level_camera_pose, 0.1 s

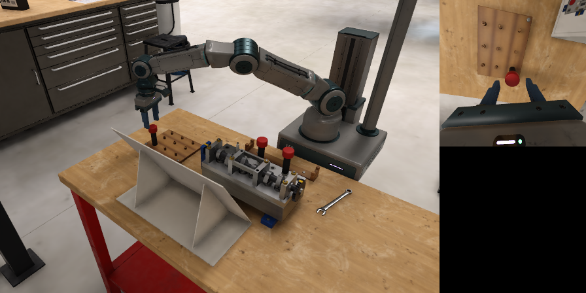R -266 660 1094, 0 100 0, -39 0 -92, 56. Base. Camera 783, 0 58 81, 100 0 0
R433665524500600500461500408056 B500500500

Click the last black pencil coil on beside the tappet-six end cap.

R433670524500600500461500408056
